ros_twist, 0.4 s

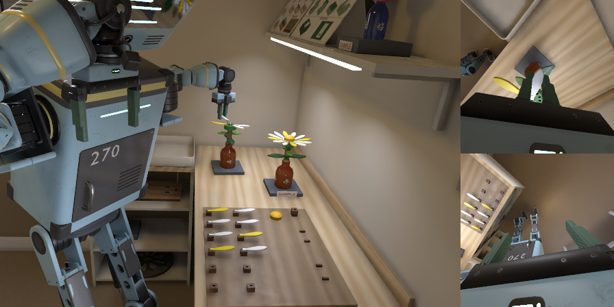R 303 -206 519, 0 0 -100, 0 -100 0, 110. L -79 820 256, -1 -1 -100, 35 94 -1, 19. Base. Camera 816 -643 733, -46 81 -36, 85 52 7

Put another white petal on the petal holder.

right_twist: {linear: {x: 0.000, y: 0.000, z: 0.000}, angular: {x: 0.00, y: 0.00, z: 0.00}}
right_gripper: {position: 0.110}
left_twist: {linear: {x: 0.000, y: 0.001, z: -0.031}, angular: {x: 0.00, y: 0.00, z: 0.00}}
left_gripper: {position: 0.009}
cmd_vel: {linear: {x: 0.000, y: 0.000}, angular: {z: 0.000}}
